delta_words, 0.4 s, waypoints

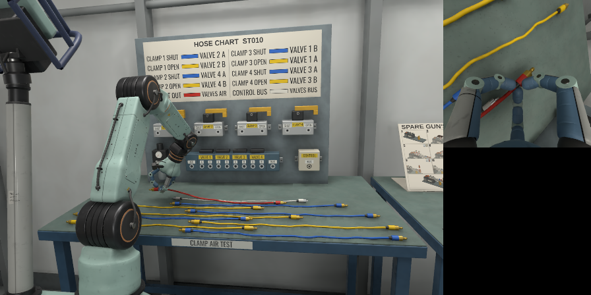R -277 409 1222, -50 86 8, -28 -25 93, 10, tips 0 -11 132, 15 9 130, -8 6 132. Base. Camera 463, -1 19 98, 100 4 0

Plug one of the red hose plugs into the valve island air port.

R right 18 up 36 away 22 tipnear 2 cw 26 tipleft 6 close 10t500502498i499500500m505496496 B500500500
